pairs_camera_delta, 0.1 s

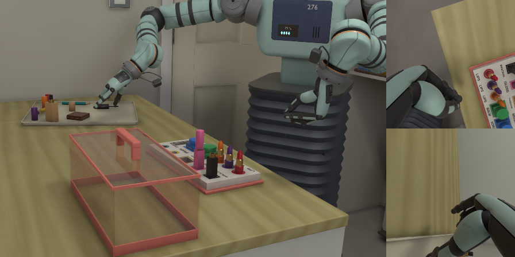R -266 -75 1418, -51 75 43, -50 15 -86, 54, tips 13 -6 104, 13 85 105, 5 36 62. L 213 -29 1024, -76 30 57, -37 -93 -1, 0, tips 10 -34 103, 18 -38 104, 3 -42 105. Base. Camera 1195, 4 -96 -27

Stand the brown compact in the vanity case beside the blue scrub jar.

R: position x=-39 y=-11 z=+35 rotation rx=+3.5 ry=-6.9 rz=+1.1 grip=+1 thumb thumb_x=+0 thumb_y=+0 thumb_z=+0 index index_x=+0 index_y=+0 index_z=+0 middle middle_x=+0 middle_y=+0 middle_z=+0 | L: position x=+0 y=+0 z=+0 thumb thumb_x=+1 thumb_y=-2 thumb_z=-1 index index_x=+0 index_y=-2 index_z=+0 middle middle_x=+0 middle_y=+1 middle_z=-1 | base forward=+0 left=+0 turn_left=+0.0
